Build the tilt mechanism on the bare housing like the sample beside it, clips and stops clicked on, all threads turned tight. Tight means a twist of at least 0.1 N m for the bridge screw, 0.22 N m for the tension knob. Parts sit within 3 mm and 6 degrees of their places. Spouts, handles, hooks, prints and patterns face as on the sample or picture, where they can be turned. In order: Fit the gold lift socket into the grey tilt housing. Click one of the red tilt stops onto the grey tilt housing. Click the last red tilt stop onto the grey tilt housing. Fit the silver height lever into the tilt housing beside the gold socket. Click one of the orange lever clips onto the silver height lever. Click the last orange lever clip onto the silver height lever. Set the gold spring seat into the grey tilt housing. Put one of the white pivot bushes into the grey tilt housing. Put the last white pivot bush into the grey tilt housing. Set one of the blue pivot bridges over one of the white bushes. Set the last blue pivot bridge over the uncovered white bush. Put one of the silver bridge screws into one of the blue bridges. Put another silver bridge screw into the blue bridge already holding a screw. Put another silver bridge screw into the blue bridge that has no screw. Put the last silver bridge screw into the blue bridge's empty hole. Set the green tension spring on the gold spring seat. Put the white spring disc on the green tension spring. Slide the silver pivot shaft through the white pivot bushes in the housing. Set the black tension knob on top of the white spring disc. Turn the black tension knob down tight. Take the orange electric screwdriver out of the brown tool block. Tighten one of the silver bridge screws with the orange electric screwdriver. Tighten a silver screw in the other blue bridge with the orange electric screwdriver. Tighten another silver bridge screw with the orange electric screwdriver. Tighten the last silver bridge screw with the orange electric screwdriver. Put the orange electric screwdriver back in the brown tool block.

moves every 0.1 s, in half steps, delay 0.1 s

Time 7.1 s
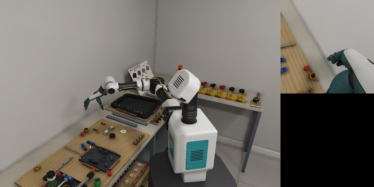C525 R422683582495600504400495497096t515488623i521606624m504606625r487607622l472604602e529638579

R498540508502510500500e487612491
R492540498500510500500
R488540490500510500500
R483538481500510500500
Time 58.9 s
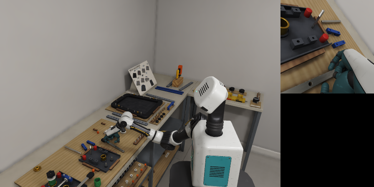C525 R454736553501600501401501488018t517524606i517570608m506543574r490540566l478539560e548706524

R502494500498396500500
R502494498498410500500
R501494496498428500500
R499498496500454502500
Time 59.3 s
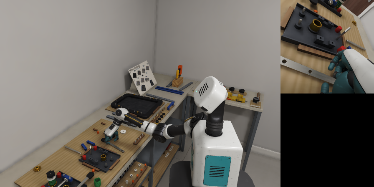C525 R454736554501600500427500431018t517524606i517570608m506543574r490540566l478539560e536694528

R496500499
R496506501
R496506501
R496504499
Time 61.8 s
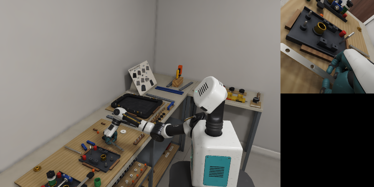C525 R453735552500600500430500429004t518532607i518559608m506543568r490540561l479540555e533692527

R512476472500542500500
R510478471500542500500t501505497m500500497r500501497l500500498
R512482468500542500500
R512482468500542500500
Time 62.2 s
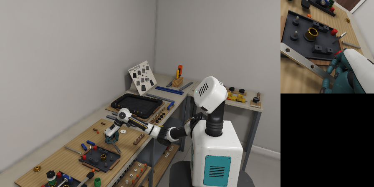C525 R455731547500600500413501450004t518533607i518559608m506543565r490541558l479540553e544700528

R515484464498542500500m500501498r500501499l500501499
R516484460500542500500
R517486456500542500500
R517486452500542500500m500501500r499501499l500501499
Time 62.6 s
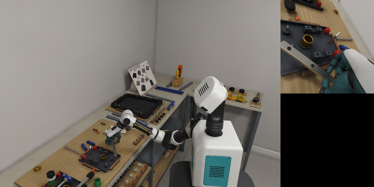C525 R458728540500600500403500476004t518533607i518559608m506544563r490542557l478541552e551707525

R517488454500542500500
R517490456500542500500
R515492462500542500500
R515494466500542500500
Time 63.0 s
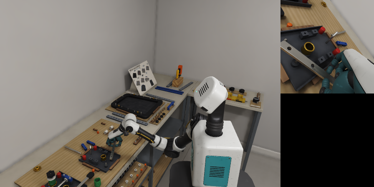C525 R461727532500600500400500504005t518533607i518559608m506545563r490542556l478542551e554714516

R512496468500542500500
R512498472500540500500
R509502475500540498500
R508504479500538498500
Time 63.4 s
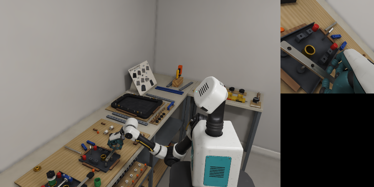C525 R463727526500600499405500532005t518533607i518559608m506545563r489542556l478542551e552720503

R505510483502528498500
R507514487502514500500
R506512491
R503502496500500500500
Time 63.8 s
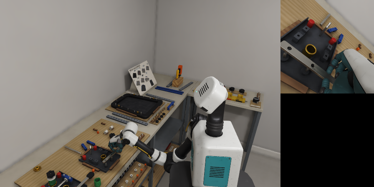C525 R464730524500600500411500546005t518533607i518559608m506545563r490542556l478542551e551722493

R500496498
hold
hold
hold
hold
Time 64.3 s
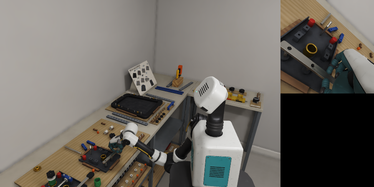C525 R464730523500600500411500546005t518533607i518559608m506545563r489542556l478542551e551722492

R500496498
hold
hold
Rt499505498i502492496r500501500
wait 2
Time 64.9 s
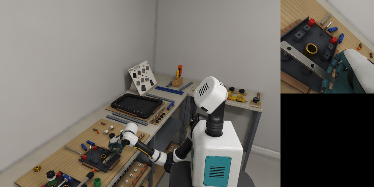C525 R464730523500600500411500546005t518532607i519559608m506545563r490543556l478542551e551722492

R500498498500498500500
R501500496500494500500
R501502496500492500500
R501504496
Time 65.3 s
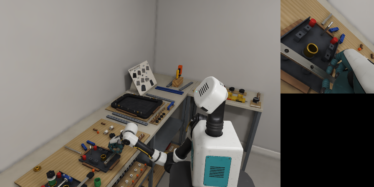C525 R464731523500600500410501544005t517532607i519559609m506545563r490543556l478542551e551722493

R502504498
R502506498
R502506498
R500508498
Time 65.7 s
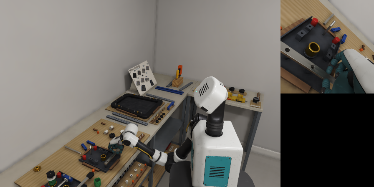C525 R464733523500600500410500543005t517532607i519559609m506545563r490543556l478542551e552722493

R500508498
R500506498
R502506498
R502496498
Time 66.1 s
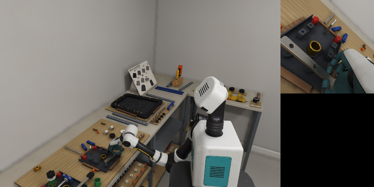C525 R464734523500600500410500543005t517532607i519559608m506545563r490543556l478542551e553723493

hold
hold
hold
hold
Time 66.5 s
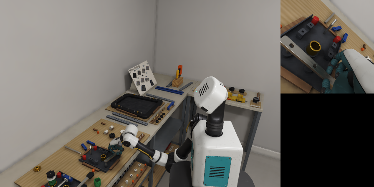C525 R464734523500600500410501543005t517532607i519559608m506545563r490543556l478542551e553723493

hold
R503494496502496500500
R501492496502490500500
R501492496502486500500t501505497
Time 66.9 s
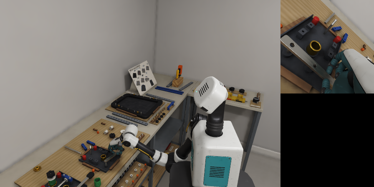C525 R464734523500600500409500542005t517532607i519559608m506545563r490543556l478542551e553723493

R500496498500488502500
R500500498500490502500
R500504498
R500506498
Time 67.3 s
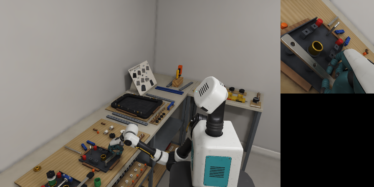C525 R464734523499600500406499535005t518532607i519559608m506545563r490543556l478542551e554723495

R500496498
hold
hold
hold
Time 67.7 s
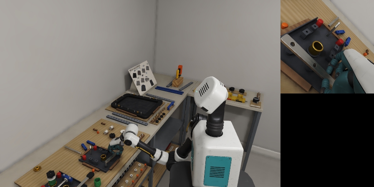C525 R463734523500600500406500534005t518532607i519559608m506545563r490543556l478542551e554723496

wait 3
R502496498500498500500
R504496501500496500500
R504498503500494498500
R502502500
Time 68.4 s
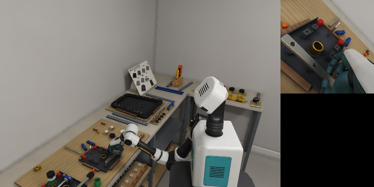C525 R464734523500600500406500533005t518532607i519559608m506545563r490543556l478542551e554722496

R502506498
R502510498
R500496498
hold
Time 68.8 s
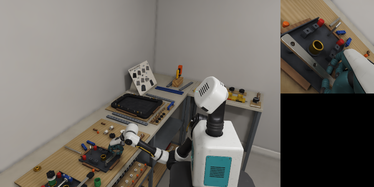C525 R464735524500600500405500531005t518532607i519559608m506545563r490543556l478542551e555722497

R500494498
hold
hold
hold
hold
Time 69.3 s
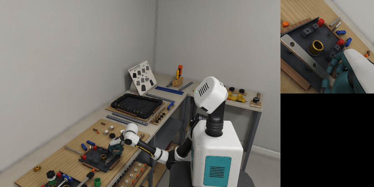C525 R464734524501600500405500531005t518532607i519559608m506545563r490543556l478542551e554722497

R501498496502502502500
R499500496
R499504494
R501508496500502500500
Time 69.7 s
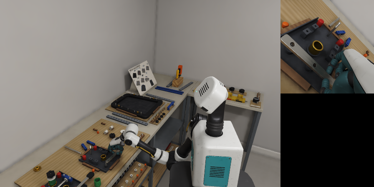C525 R464734524499600501405499532005t518532607i519559608m506545563r490543556l478542551e555722496

R501496496
hold
R500496498
hold
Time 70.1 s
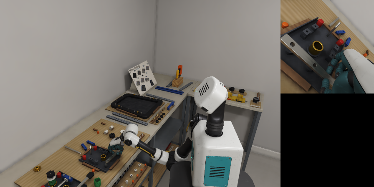C525 R463734524500600500406499533005t518532607i519559608m506545563r490543556l478542551e554723496

R502496498
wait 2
R503500496498500500500t501505498
R503502496
R502506498
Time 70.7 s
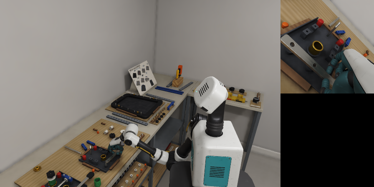C525 R463734523500600500406499533005t518532607i519559608m506545563r490543556l478542551e555723496

R502510498
R502496498
hold
hold
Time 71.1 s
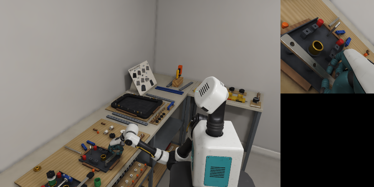C525 R464734524499600500406500533005t519532607i519559608m506545563r490543556l478542551e555722497

hold
hold
R501496496
hold
R498498498502502498500
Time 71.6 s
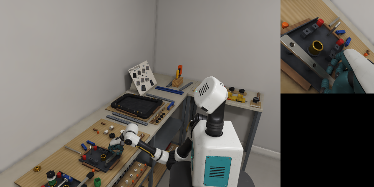C525 R464734523500600499406500533005t519532607i519558608m506545563r490543556l478542551e555722497

R496502497
R496506497
R500496498
hold
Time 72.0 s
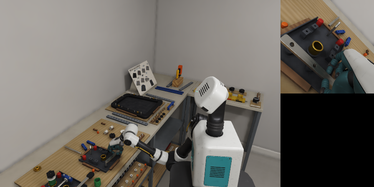C525 R463734524500600501406500534005t519532607i519558608m506545563r490543556l478542551e554722496

hold
hold
hold
hold
hold
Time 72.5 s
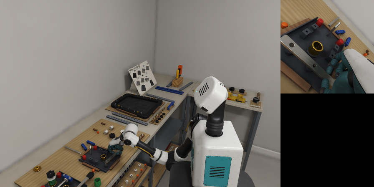C525 R463734524500600500406500534005t519532607i519558608m506545563r490543556l478542551e554722496

R499498496500502500500
R498502491500504502500
R496506491500504502500
R502496498500500500500
hold
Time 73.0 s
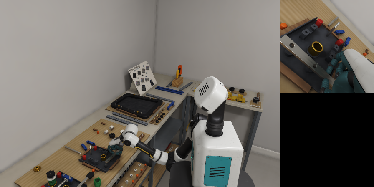C525 R463734523499600500407499535005t518532607i519558608m506545563r490543556l478542551e553723495

hold
R500496498
hold
hold
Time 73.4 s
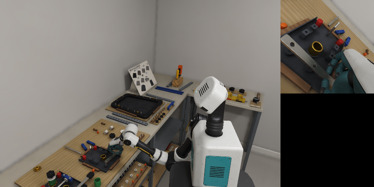C525 R463734523500600500406500535005t519532607i519558608m506545563r490543556l478542551e553722495

hold
R501494496504500499500
R501492496509500496500
R501494496511500496500
R501498496509500498500
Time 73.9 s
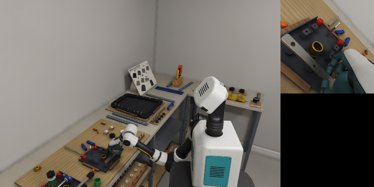C525 R463734523502600504406501535005t519532607i519558608m506545563r490543556l478542551e552722494

R501504496
R500508498
R502510498
R502494498
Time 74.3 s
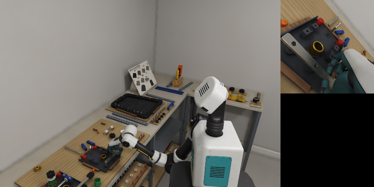C525 R463734523502600507406499535005t519532607i519558608m506545563r490543556l478542551e552723491

hold
R500494498
Rt501506496i500494496
hold
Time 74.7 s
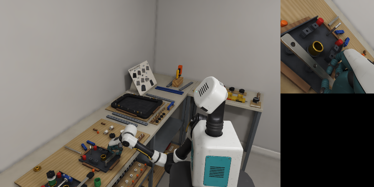C525 R463734523503600506406500535005t519532607i519558608m506545563r490543556l478542551e551722492

hold
R503492496509502498500
R503488496515508495500
R501482496526514493500
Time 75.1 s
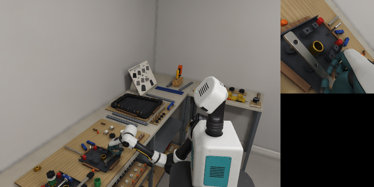C525 R463734523504600509407500535005t519532607i518559608m506545563r490543556l478542551e551722491

R501480496530516492500
R503480496530514492500
R502484498524512492500
R502488498
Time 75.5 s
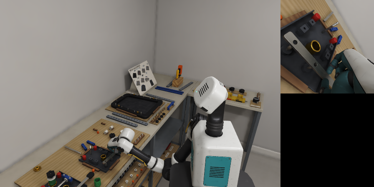C525 R464731524510596526410498544005t519532607i518558608m506545563r490543556l478542551e546722480

hold
R502496498
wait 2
R500498498500498498500
R500500498500494498500
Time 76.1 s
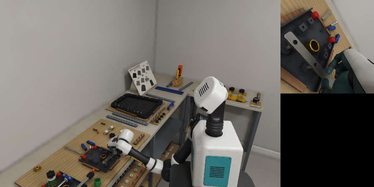C525 R464730524512595529411497546005t519532607i518558608m506545563r490543556l478542551e545721477

R502500498500492498500
R502500498500492498500
hold
hold
